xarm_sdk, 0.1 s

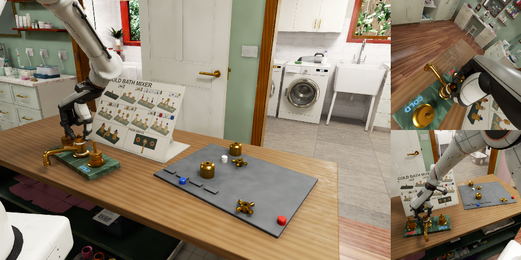R 627 107 102, 0 0 -100, 25 97 0, 14, tips 16 42 176, 25 91 177, 9 63 99, -14 59 88, -31 58 79. Base. Camera -191 -369 464, 93 6 -36, 8 -100 2
arm.set_servo_cartesian([626.7, 106.9, 102.1, -179.9, 0.3, 165.4])
arm.set_gripper_position(85)
arm.move_thumb(16.2, 42.2, 176.4)
arm.move_index(25.4, 90.9, 177.2)
arm.move_middle(9.3, 63.4, 98.9)
arm.move_ring(-14.2, 59.5, 87.9)
arm.move_little(-31.1, 58.3, 79.4)
base.move(0.0, 0.0, 0.0)

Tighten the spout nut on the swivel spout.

arm.set_servo_cartesian([625.4, 106.7, 103.1, -179.9, 0.2, 165.3])
arm.set_gripper_position(0)
arm.move_thumb(23.2, 42.2, 176.4)
arm.move_index(21.4, 91.9, 177.2)
arm.move_middle(9.3, 63.3, 98.9)
arm.move_ring(-14.3, 59.5, 88.1)
arm.move_little(-30.1, 58.4, 78.5)
base.move(0.1, 0.0, 0.0)
